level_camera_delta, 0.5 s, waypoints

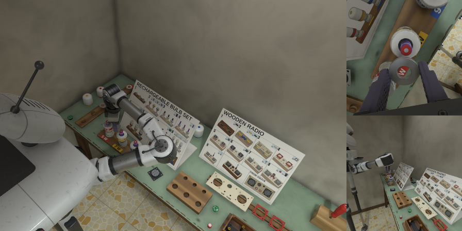R -213 1041 850, 0 100 -1, 3 -1 -100, 42. Base. Camera 1199, 5 74 67, 100 -7 0

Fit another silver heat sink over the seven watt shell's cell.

R515515495501499499490
